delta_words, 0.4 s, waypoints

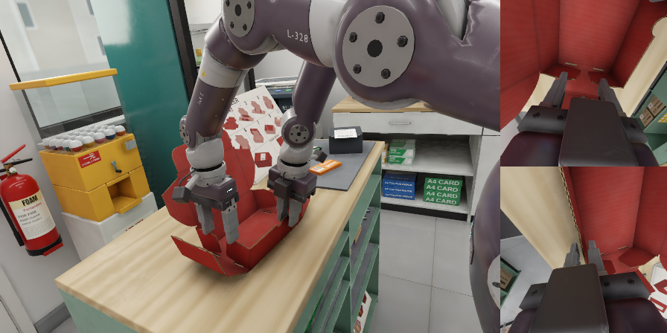R 37 377 608, -16 98 14, -75 -21 62, 20. L -113 354 547, -2 100 0, 79 1 -61, 60. Base. Camera 432, -5 37 93, 99 14 0

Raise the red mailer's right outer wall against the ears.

R right 20 up 56 away 22 tipnear 6 cw 21 tipleft 1 open 1 L right 1 down 7 near 1 tipright 1 B500500500
